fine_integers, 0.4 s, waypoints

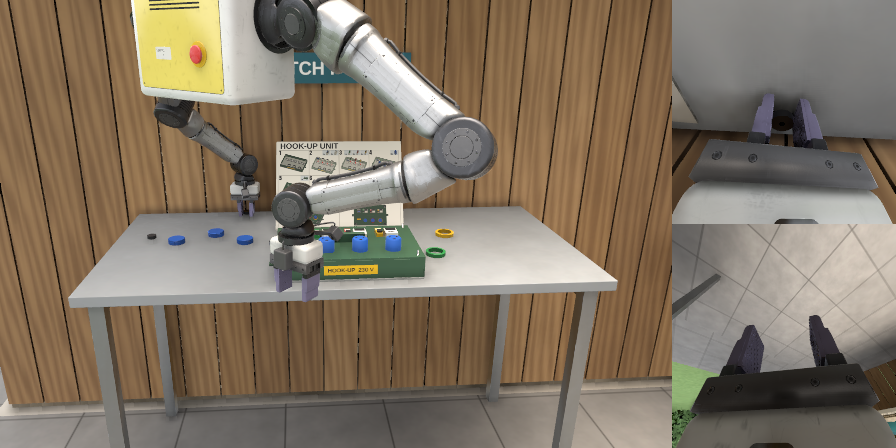R -49 -264 133, -1 0 -100, 1 -100 0, 58. L 468 450 18, 0 0 -100, -60 80 0, 26. Base. Camera -777 -944 614, 74 59 -33, 62 -78 0
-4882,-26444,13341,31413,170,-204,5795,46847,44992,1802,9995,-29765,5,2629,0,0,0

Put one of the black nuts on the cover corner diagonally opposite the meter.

-4866,-26376,13345,31419,172,-199,5795,43981,40766,5421,9291,-30015,0,0,5,-1,0
